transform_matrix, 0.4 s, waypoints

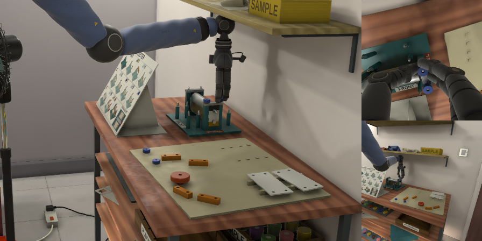R 873 -611 899, -4 -4 -100, -83 -55 5, 8, tips 0 -18 176, 15 1 175, -15 22 178. Base. Camera -1007 -1558 1464, 82 49 -30, 52 -85 4
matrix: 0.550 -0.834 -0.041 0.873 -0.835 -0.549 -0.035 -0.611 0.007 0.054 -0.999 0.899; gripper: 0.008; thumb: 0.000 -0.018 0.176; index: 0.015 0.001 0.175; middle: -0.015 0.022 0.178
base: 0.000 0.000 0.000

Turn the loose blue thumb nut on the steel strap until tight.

matrix: 0.541 -0.840 -0.042 0.872 -0.841 -0.540 -0.033 -0.611 0.005 0.054 -0.999 0.900; gripper: 0.025; thumb: 0.000 -0.028 0.176; index: 0.015 0.022 0.177; middle: -0.015 0.029 0.178
